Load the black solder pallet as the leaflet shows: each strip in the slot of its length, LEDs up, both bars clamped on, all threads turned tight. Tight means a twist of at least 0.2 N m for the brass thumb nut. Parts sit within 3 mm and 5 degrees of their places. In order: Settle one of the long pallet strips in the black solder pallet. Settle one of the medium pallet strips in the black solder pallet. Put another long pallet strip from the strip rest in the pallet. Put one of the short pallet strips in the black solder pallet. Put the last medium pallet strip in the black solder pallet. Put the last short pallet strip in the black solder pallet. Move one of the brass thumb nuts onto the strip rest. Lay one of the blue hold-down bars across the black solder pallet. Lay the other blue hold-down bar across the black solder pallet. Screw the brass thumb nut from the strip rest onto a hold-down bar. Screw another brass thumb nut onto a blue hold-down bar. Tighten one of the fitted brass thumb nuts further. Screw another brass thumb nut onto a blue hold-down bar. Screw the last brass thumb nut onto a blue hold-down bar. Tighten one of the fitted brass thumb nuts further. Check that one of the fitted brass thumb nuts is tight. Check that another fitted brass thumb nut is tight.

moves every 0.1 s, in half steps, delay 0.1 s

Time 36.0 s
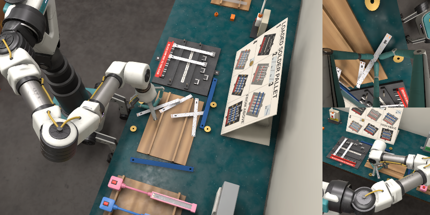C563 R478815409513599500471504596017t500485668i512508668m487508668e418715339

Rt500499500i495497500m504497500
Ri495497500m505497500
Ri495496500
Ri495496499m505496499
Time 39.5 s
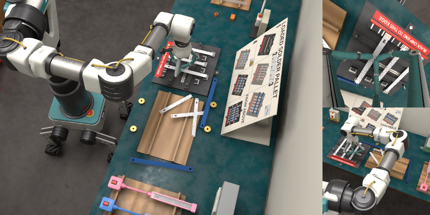C563 R508810455498600500529500596007t500484668i505504667m494504667e456713384

R497516503
R497518503
R499516503
hold
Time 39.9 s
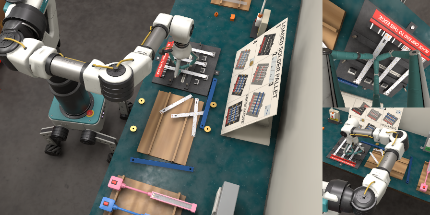C563 R508812455498600500529500596007t500484668i505504667m494504667e456714384

R498504501
hold
hold
Rt500503498i497498498m502498498
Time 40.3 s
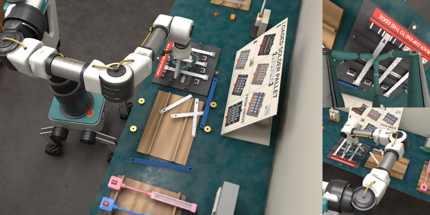C563 R508813455498600500529500596007t500484667i505504667m494504667e456715384

Rt500500499i504501499m497502499
Rt500497500i511505500m490505500
Rt500495501i513506501m488506501
hold
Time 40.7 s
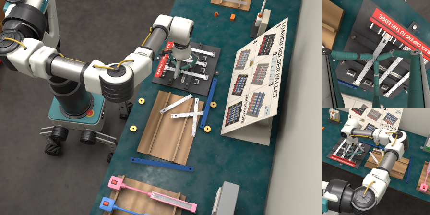C563 R508813455498600500529500596013t500484666i510506667m490506667e456715384

Rt500496501
Rt500499500
Ri502501501
Rt500501500
Ri502501501
hold
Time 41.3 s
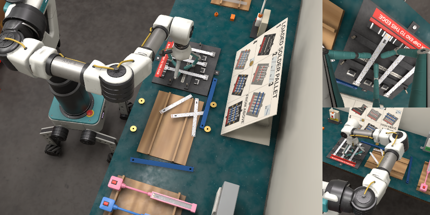C563 R508813455498600500529500596029t500479668i518510667m482510668e456715384

Ri502501501
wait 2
R499478503t500499500i503502501m499501500
R498460496500496500500
R494450461500474500500t500499500i501501500m499501500
R490456420502450504500i499499500e469480437
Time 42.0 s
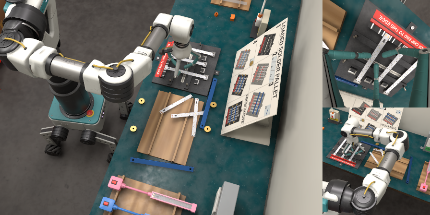C563 R508810455498600500527500596033t500478668i521512668m481511668e456714384

R487470375502424506500e455486413
R484482353506410508500e443496400
R483490347506406508500e440502404
R483496357506410508500e444506417
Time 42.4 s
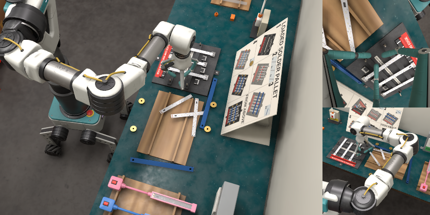C563 R506806436495600501488498599032t500478668i520511668m481511668e450711372

R487498386504426505500
R489498418504446505500
R492498451502468504500
hold
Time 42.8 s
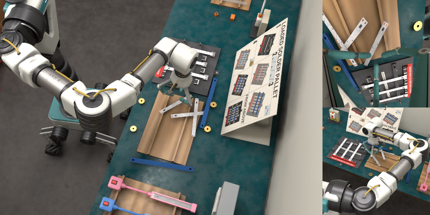C563 R504805418492600502451494587032t500478668i520511668m481511668e442712360

hold
hold
hold
hold
R497512503499500498500
